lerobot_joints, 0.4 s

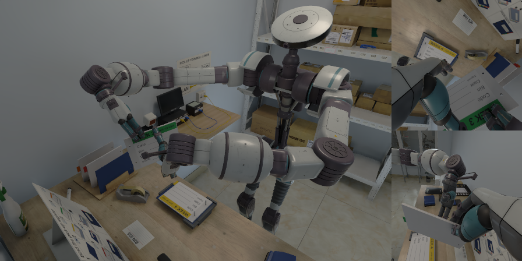R joints 95 44 -67 66 123 -88 -33, 751 -246 420, -31 25 -92, 42 90 10, 0, tips 22 49 153, 35 69 155, 10 70 154. L joints 94 19 -79 71 -54 79 -61, 708 -172 365, -39 -92 -10, 7 -14 99, 119, tips 22 35 139, 30 -150 139, 6 -151 140. Torso joints 559. Base. Camera 1176 430 916, -63 -57 -52, -67 74 1
{"right_j1.pos": 95.3, "right_j2.pos": 44.4, "right_j3.pos": -67.3, "right_j4.pos": 66.1, "right_j5.pos": 123.4, "right_j6.pos": -87.5, "right_j7.pos": -32.8, "right_grip.pos": 0, "right_thumb_x.pos": 22.2, "right_thumb_y.pos": 49.1, "right_thumb_z.pos": 152.6, "right_index_x.pos": 35.1, "right_index_y.pos": 68.9, "right_index_z.pos": 154.7, "right_middle_x.pos": 10.3, "right_middle_y.pos": 69.7, "right_middle_z.pos": 153.7, "left_j1.pos": 93.5, "left_j2.pos": 19.3, "left_j3.pos": -78.5, "left_j4.pos": 70.6, "left_j5.pos": -53.8, "left_j6.pos": 79.3, "left_j7.pos": -60.5, "left_grip.pos": 100, "left_thumb_x.pos": 21.6, "left_thumb_y.pos": 35.2, "left_thumb_z.pos": 138.9, "left_index_x.pos": 30.0, "left_index_y.pos": -150.4, "left_index_z.pos": 139.3, "left_middle_x.pos": 6.2, "left_middle_y.pos": -150.9, "left_middle_z.pos": 140.4, "t1.pos": 559.1, "forward.pos": 0.0, "left.pos": 0.0, "turn_left.pos": 0.0}

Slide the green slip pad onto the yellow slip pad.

{"right_j1.pos": 95.4, "right_j2.pos": 43.2, "right_j3.pos": -67.2, "right_j4.pos": 64.6, "right_j5.pos": 123.7, "right_j6.pos": -89.1, "right_j7.pos": -33.9, "right_grip.pos": 0, "right_thumb_x.pos": 26.0, "right_thumb_y.pos": 77.1, "right_thumb_z.pos": 140.6, "right_index_x.pos": 31.0, "right_index_y.pos": 53.4, "right_index_z.pos": 148.2, "right_middle_x.pos": 8.2, "right_middle_y.pos": 56.6, "right_middle_z.pos": 147.2, "left_j1.pos": 93.3, "left_j2.pos": 19.2, "left_j3.pos": -78.6, "left_j4.pos": 70.9, "left_j5.pos": -53.9, "left_j6.pos": 78.6, "left_j7.pos": -59.9, "left_grip.pos": 100, "left_thumb_x.pos": 21.3, "left_thumb_y.pos": 36.0, "left_thumb_z.pos": 138.8, "left_index_x.pos": 29.9, "left_index_y.pos": -150.4, "left_index_z.pos": 139.2, "left_middle_x.pos": 6.2, "left_middle_y.pos": -150.9, "left_middle_z.pos": 140.3, "t1.pos": 558.9, "forward.pos": 0.0, "left.pos": 0.0, "turn_left.pos": 0.0}
